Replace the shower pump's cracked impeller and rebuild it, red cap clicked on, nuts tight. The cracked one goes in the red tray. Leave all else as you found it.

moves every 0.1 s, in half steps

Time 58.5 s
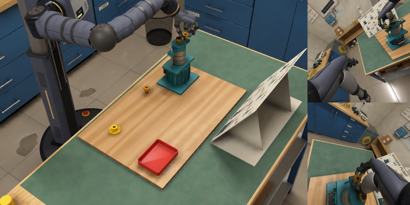C544 R525755612500600499594500533018t515530624i524563625m505564625r490541557l478541551e451709543 L503732700500600500411500545096t515512623i521394624m504394625r487393622l472396602e450721776

R502500499502414499500r499501499
R503500501503416501500
R503500501501414502500
R503500501500408500500t501524491i498491497m500488495r500501500e533560537
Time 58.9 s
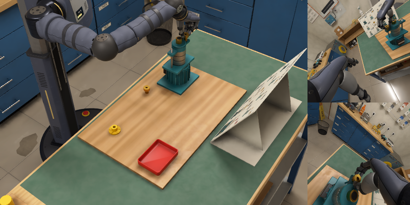C544 R525755612500600499555501584019t515530624i524563625m505564625r490542556l478542551e451718542 L503732700500600500411500545096t515512623i521394624m504394625r487393622l472396602e450721776

R504500503500404500500t500521492i498492497m500489495e542558560
R502500504503424501500t500510497i499496499m500495498
R502502504501454502500t499500500i501500500m500501500r500499500
R501500502498508501500t500499500i501502500m500502500
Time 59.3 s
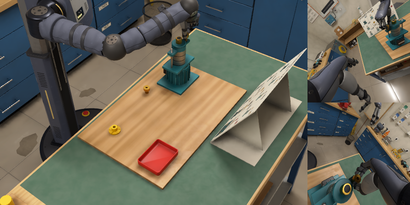C544 R525755612500600500513500599022t516527625i524564625m505564625r490542556l478542551e458726552 L503732700500600500411500545096t515512623i521394624m504394625r487393622l472396602e451721776

R501500502498564501500t499499500i500504500m500504500
R500502500500590500500t500499499i500504500m500504500
R497500499502594499500i500502500
R498500501500592500500
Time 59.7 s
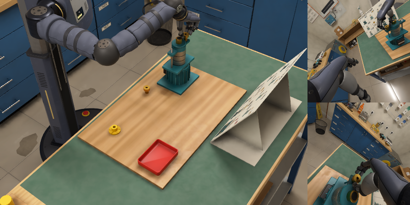C544 R525756612500600500571500571027t515526624i524567625m505568625r490542556l478542551e452724543 L503732700500600500411500545096t515512623i521394624m504394625r487393622l472396602e451721776

R499500503500592500500t500498500r500499502l500499501
R499500503500592500500i500501500l501498503
R500500500500598500500r500499506l501498505
R500498500500606500500m501500501r500500504l500499503
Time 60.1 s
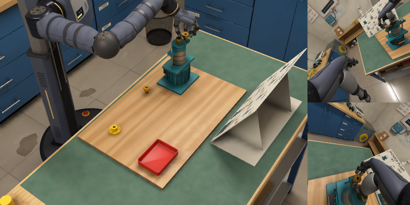C544 R525756612500600500600500507029t515525624i524568625m505569625r490540561l479539555e452717544 L503732700500600500411500545096t515512623i521394624m504394625r487393622l472396602e451721776

R501498502500610500500r500500503l500500502
R501500502500612500500m501500500r500500502l500500502
R501500502500612500500i499500501r500500502e541482589
R500500500499612503500r500500502e534462597
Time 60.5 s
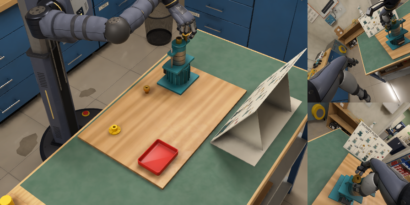C544 R525756612501600501572500431029t515524624i524569625m507569625r490540563l478539557e461713559 L503732700500600500411500545096t515512623i521394624m504394625r487393622l472396602e451721776

R498502501497612504500r500500502l501500502e526446608
R498498501499610503500i500497500m500498500r500500502l501500502e522462608
R498496501498584501500t500504501i500494500m500495500r500500502
R499500498498548501500l500500501
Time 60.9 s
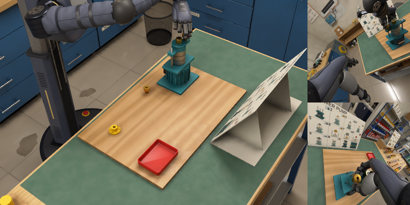C544 R525755612500600500511500401025t515526624i524566626m507566625r490540566l479539559e465706580 L503732701500600500411500545096t515512623i521394624m504394625r487393622l472396602e451721776

R499502498501488502500t500504500i500499499m500498500
R499500498500428500500i500497499e482466442
R499500498500398500500t501512497i499491498m500494498r500500498l500500499e469452417
R497500499500392500500t501521494i498488497m499489496r500500497l501500497
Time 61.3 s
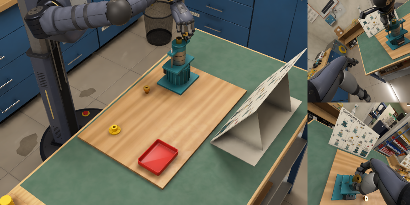C544 R525756612500600500559500419020t517529624i524562625m507564625r490540565l479539559e462701571 L503732700500600500411500545096t515512623i521394624m504394625r487393622l472396602e451721776

R497500499500390500500t501526491i498487496m499487495r500500497
R499500498501388502500i498487495r500500497l501500497
R499500498503388501500t500525491i498486495m500487495r500500497
R499498498502390499500t500524491i498487496m500488495r500500497l500500498
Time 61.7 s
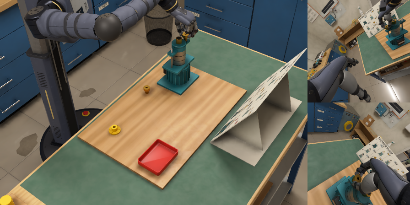C544 R525756613499600500600501490018t517530624i523562625m506564625r490540561l479539556e454704551 L503732700500600500411500545096t515512623i521394624m504394625r487393622l472396602e450721776

R499498498502396499500t499522492i498488496m500489495r500500497l500500498
R499500498502404499500t499519493i499489496m500490496l500501498e479536459
R501500497502410499500t498517495i499490497m500491497r500501497l500501498
R501498497502414499500t498516495i499491497l500501498
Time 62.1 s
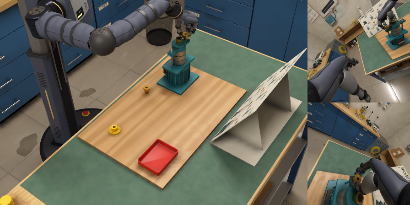C544 R525756612500600499582500558018t516529624i524561625m507564625r490541558l479540553e450712541 L503732700500600500411500545096t515512623i521394624m504394625r487393622l472396602e450721776

R501498497502416499500t498515496i498492498m499492497l500501498
R502498499500412500500t499514496i498493498r499501499e529568530
R504498498501404502500t499513496m499493497l500501499e540576556
R503500496503414501500t499507498i499496499m500496499r500501500
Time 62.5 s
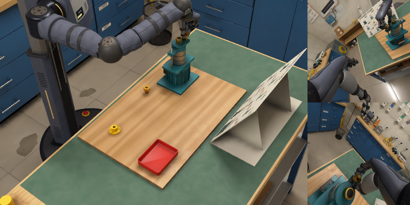C544 R525756612500600500528500596019t517529624i524562626m506564625r490542557l478541551e455725547 L503732700500600500411500545096t515512623i521394624m504394625r487393622l472396602e451721776

R502500499503444501500t499501500i500499500m501500500r501499500l500500501
R502500499500490500500t499499500i500501500m501502500l500499501
R501500497500548500500t499498500i500502500m500503500
R501502497501586502500t499497500i500504500m500504500
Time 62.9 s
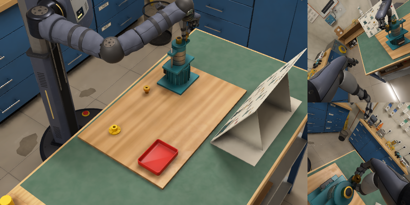C544 R525756612500600500537500593024t516526625i524564626m507566626r491541557l478541552e456726549 L503732700500600500411500545096t515512623i521394624m504394625r487393622l472396602e451721776

R499500498501594502500i500504500m500504500
R500500500500592500500t500497500i500503499
R499502503500592500500t500497499i500501499
R499500503500592500500t500499500i500502500r500500501
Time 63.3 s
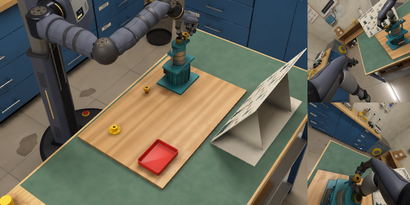C544 R525756612500600499588501548031t516523624i524567625m507569626r491540557l478541552e451722542 L503732700500600500411500545096t515512623i521394624m504394625r487393622l472396602e451721776

R500500500500596500500
R500500500500604500500t500501500r500500502l501500501
R501500502500610500500r499500504l501498503
R501500502500612500500t500501500r499499504l501499505
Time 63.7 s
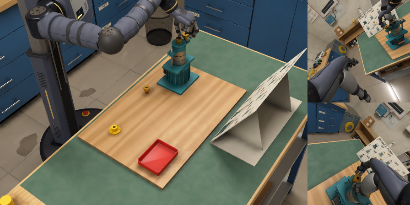C544 R525756612500600501596500471031t516524624i524569626m507570626r490540560l479539554e456716549 L503732700500600500411500545096t515512623i521394624m504394625r487393622l472396602e451721776

R501498502498612501500m500499500r499500506e543482588
R499500503499610503500t499501500r500500504l500500503e535458594
R498502501499610503500r500500502e525434602
R499498498498612501500r500500502l500500502e522448608
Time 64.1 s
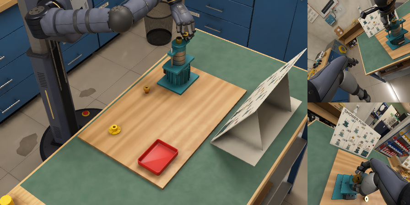C544 R525756612500600501543501410029t515524624i524569626m507569626r490540565l479539558e463708569 L503732700500600500411500545096t515512623i521394624m504394625r487393622l472396602e451721776

R500496500498596501500t500505500i500494500m500494500
R498498501498560501500
R497500499498528501500t500505500i500495500
Rt500504499i499498499m499497499
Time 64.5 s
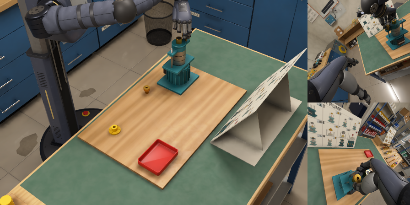C544 R525756612500600500505500400022t515527625i524564626m507565626r490540566l479539559e466707582 L503732700500600500411500545096t515512623i521394624m504394625r487393622l472396602e450721776

Rt502515496i498494498m499493497r500501498l500500498
R500500500t503524491i498489496m499489494r500500497
Rt503527490i498488496m500488495r500500497l501500497
Ri498486496m500487495r500500497
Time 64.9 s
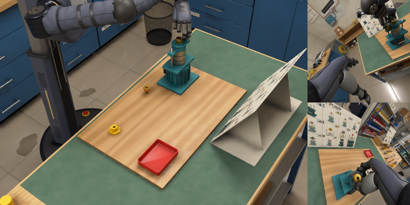C544 R525756612500600499505499400019t515529624i524564625m506563625r490540563l479539557e466707583 L503732701500600500411500545096t515512623i521394624m504394625r487393622l472396602e450721776

Rr500500497l501501498
R501498497502496499500t503525491i498487496m499488495r500500497l501501498
R502498499502460499500t503523492i498489496m499490495r500500497l500500498e490482463
R502500499500416500500t503521493m499491496l500500498
